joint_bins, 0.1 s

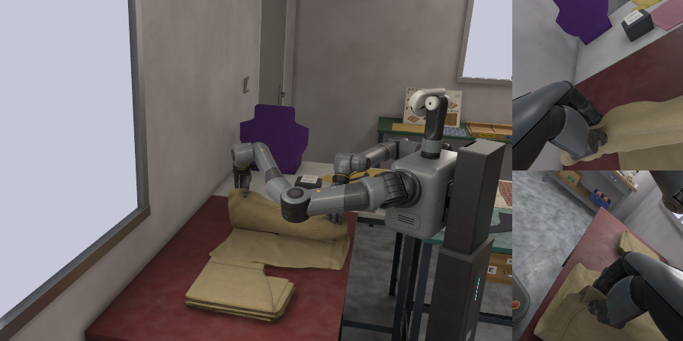R joints 69 50 -67 134 91 -57 -16, 335 74 128, 1 0 -100, -34 94 0, 1, tips 17 41 122, 25 59 124, 6 58 124, -13 54 122. L joints 56 62 -39 90 87 -68 -13, 669 232 186, 0 0 -100, -69 72 0, 0, tips 17 -38 122, 24 -54 124, 6 -56 125, -13 -49 121. Torso joints 603. Base. Camera -573 1644 911, 61 -73 -32, -76 -65 3

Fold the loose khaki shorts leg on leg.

128 129 128 128 128 128 128 0 128 128 128 128 128 128 128 128 128 128 128 128 129 127 128 128 127 128 129 0 128 128 128 128 128 128 128 128 128 128 128 128 128 128 128 132
